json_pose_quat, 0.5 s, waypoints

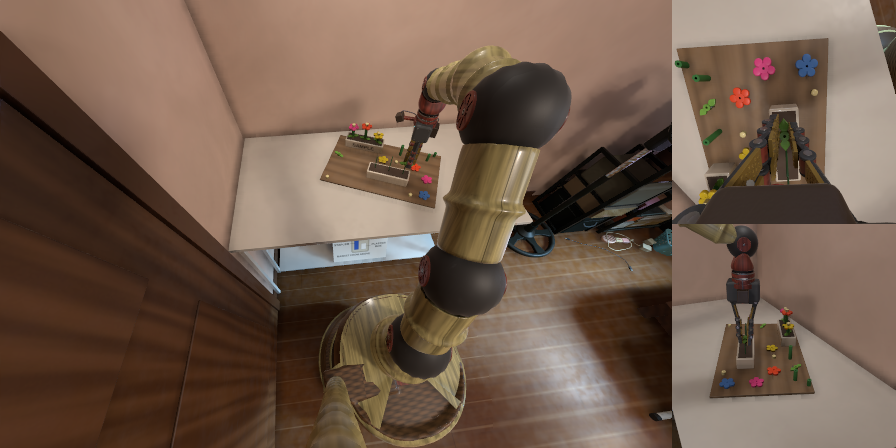R 616 -215 118, -1 0 -100, -87 49 1, 13. Camera 44 177 730, 50 -9 -86, -18 -98 0
{"arm": {"position": [0.616, -0.215, 0.118], "rotation": [0.004, 0.504, -0.864, -0.003], "gripper": 0.013}}

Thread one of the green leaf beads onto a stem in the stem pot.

{"arm": {"position": [0.616, -0.215, 0.108], "rotation": [0.004, 0.504, -0.864, -0.002], "gripper": 0.000}}
